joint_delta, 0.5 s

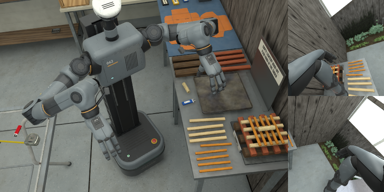R joints 53 76 -16 120 76 -98 48, 546 -267 1232, 0 0 -100, 100 0 0, 96, tips 17 -13 122, 29 106 123, 6 107 125, -18 107 121. L joints 60 78 -23 126 79 -97 56, 526 221 1234, 0 0 -100, -100 0 0, 96, tips 17 13 122, 29 -106 123, 6 -107 125, -18 -107 121. Torso joints 665. Base. Camera 1078 -339 2100, -58 26 -77, 51 86 -9

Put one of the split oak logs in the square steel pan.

R500501501501500500501500 L499502503501502500500500 B523504682
